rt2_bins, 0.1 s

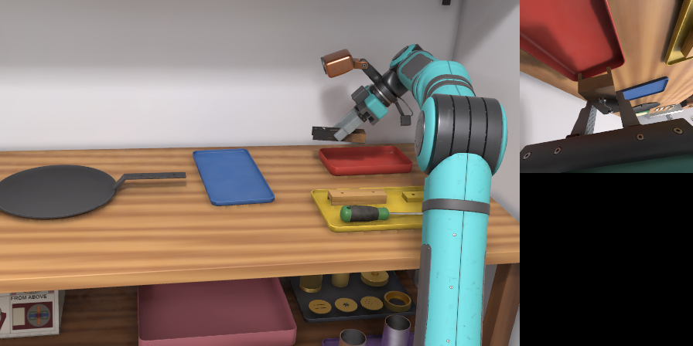R 899 116 97, -5 67 -74, -100 -7 0, 33. Camera -545 247 636, 91 3 -42, 6 -100 6

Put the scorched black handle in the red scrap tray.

0 134 114 122 128 128 126 255
